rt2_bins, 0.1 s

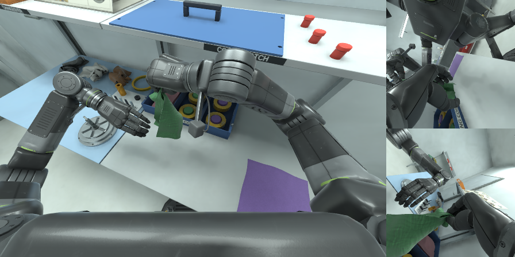R 386 95 326, 56 31 -77, 11 89 44, 0, tips 14 42 123, 22 51 126, 3 50 127, -12 47 122, -27 49 109. L 340 197 181, 11 -51 -85, 69 66 -31, 52, tips 15 -14 124, 21 -80 125, 4 -81 125, -12 -81 122, -28 -83 109. Base. Head 0 54. Camera 82 2 575, 55 0 -83, 0 -100 0

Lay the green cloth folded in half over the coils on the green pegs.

0 128 128 128 128 128 128 255 128 128 128 128 128 128 128 128 128 128 128 128 128 128 128 127 133 129 127 126 128 96 128 128 128 128 128 128 128 128 128 128 128 128 128 128 128 128 128 128 128 128
